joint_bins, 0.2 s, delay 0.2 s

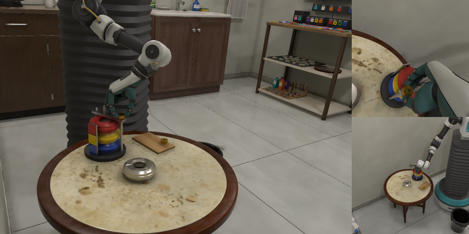R joints 4 27 69 10 -106 150, 240 -509 656, 0 -1 -100, -94 -35 1, 19, tips 14 29 124, 23 62 125, 7 64 125, -10 42 56, -22 41 51. Torso joints 346. Base. Camera 582 -1371 1030, -17 91 -38, 98 21 6

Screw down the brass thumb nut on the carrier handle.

129 128 126 130 127 131 10 128 125 129 128 130 128 128 129 129 128 128 128 128 128 128 128 128 128 128
